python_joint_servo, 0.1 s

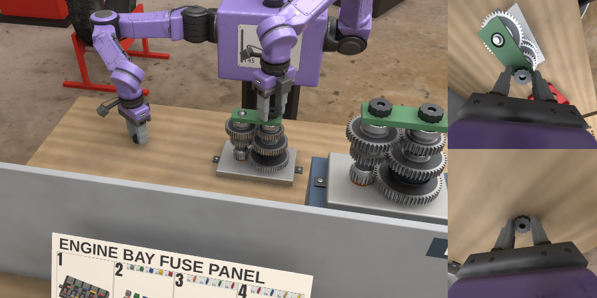R joints 94 82 87 119 -53 -111 -71, 427 -352 814, 0 0 -100, -59 -81 0, 35. L joints 157 -1 33 87 14 -87 106, 478 42 992, 0 0 -100, -71 70 0, 44. Torso joints 597. Base. Camera 1388 94 1662, -74 -14 -66, -18 98 -1
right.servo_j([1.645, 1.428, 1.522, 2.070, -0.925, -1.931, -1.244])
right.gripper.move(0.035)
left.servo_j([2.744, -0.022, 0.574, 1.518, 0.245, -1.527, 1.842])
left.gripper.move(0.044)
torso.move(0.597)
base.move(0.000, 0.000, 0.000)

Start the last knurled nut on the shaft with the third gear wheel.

right.servo_j([1.644, 1.428, 1.522, 2.070, -0.927, -1.929, -1.245])
right.gripper.move(0.000)
left.servo_j([2.795, -0.105, 0.484, 1.520, 0.369, -1.510, 2.198])
